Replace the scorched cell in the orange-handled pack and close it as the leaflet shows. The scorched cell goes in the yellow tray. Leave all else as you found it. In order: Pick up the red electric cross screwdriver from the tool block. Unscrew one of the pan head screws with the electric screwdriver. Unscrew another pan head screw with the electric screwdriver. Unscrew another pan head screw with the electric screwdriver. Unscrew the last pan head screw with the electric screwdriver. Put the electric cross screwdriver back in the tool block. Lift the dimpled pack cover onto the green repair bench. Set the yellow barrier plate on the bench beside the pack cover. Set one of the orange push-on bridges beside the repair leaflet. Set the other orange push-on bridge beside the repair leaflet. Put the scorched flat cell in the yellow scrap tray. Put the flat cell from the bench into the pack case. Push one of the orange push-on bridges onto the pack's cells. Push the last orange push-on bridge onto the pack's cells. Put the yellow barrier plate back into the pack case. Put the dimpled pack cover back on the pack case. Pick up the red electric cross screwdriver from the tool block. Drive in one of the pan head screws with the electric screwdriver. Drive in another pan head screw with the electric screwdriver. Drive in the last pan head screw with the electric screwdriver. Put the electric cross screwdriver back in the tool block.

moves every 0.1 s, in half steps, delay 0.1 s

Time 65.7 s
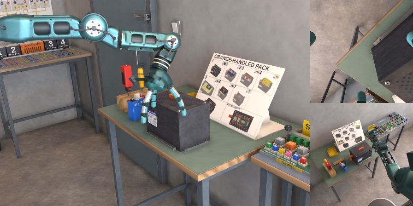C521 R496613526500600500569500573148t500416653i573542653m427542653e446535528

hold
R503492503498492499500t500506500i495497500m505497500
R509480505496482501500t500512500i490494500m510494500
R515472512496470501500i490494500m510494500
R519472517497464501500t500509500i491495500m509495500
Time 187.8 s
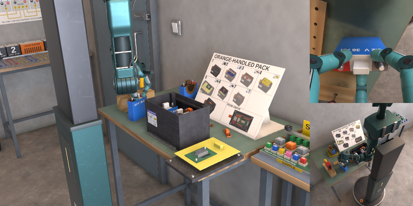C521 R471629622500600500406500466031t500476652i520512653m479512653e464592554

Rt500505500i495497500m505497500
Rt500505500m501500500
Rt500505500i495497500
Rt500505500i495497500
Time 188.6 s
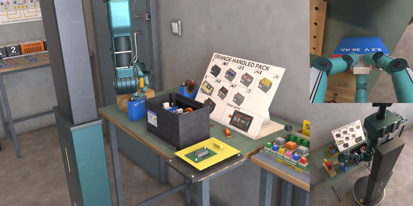C521 R471629622500600500406500466015t500487652i511506653m480512653e464592554

Rt500505500i494497499
Rt500505497i492496495m508495496
Rt500516490i479488484m524486486
Rt500525481i468482470m536479474
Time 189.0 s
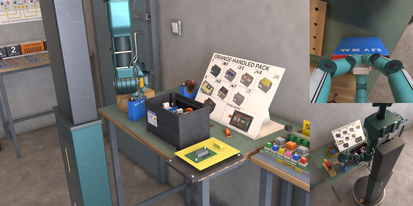C521 R471629621500600500406500466010t500492653i507504653m479512653e464592554

R499496502
R502482501t500524483
R508464501t500525482i467481468m536479473
R536446500t500527480i466480465m538478470
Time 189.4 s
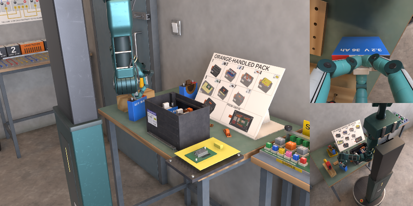C521 R471628622500600499406499466006t500494651i505503651m482511652e464592555

R568440500
R592434498
R600434499
R602438497
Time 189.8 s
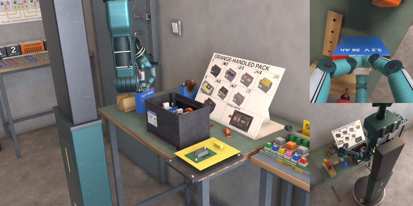C521 R485616622499600500406499466005t500494651i505503651m482511652e467591560

R602442499
R602442499501502498500
R602442499
R602444499i466480466
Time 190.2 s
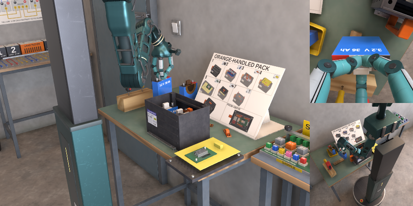C521 R507604621499600500406499467005t500494650i505503651m482511652e475588569

R602444497
R602444497
R602442497
R600444499
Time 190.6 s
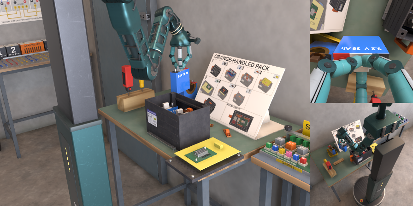C521 R525595621499600500406499467005t500494650i505503651m482511652e484584576

R598444498500502500500
R583452499
R564462499
R532478498
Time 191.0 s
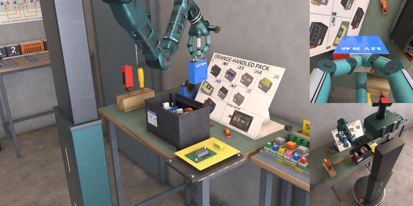C521 R545585621499600499405499468005t500494650i505503651m482511652e499576583

R510488497
hold
hold
hold
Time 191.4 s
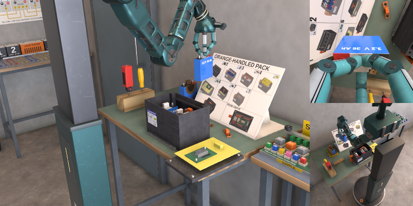C521 R550583620499600499405499468005t500494650i505503651m482511652e502574583

hold
B497500500
B490500499
B478500497
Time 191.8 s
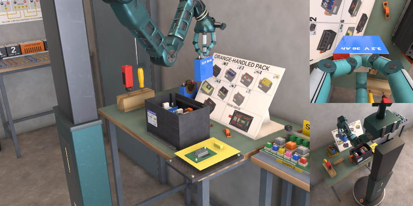C521 R550583620499600499405499468005t500494650i505503651m482511652e501574583

B466500495
B455500494
B446500493
B439500492
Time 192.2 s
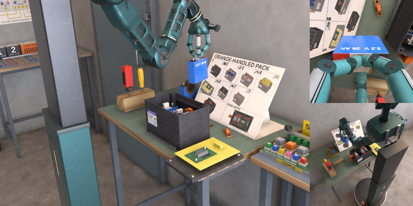C521 R540584614499600499405499469005t500494650i505503651m482511652e492574577

B434501490
R498494499 B432501490
B430501491
B430500492
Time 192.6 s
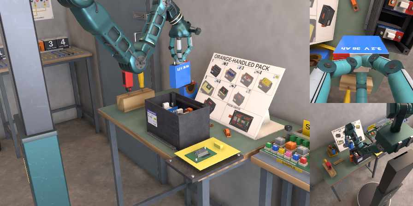C521 R515583596499600499404499472005t500494650i505503651m482511652e463574560

B434501491
B441501491
B448500493
B457500496
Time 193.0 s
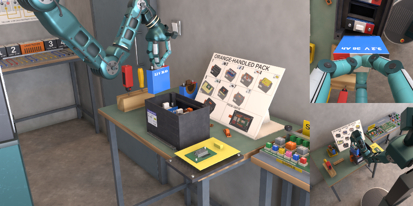C521 R495583583500600499403500474005t500494650i505503651m481511652e446574550

B468500495
B480500496
B491500499
hold
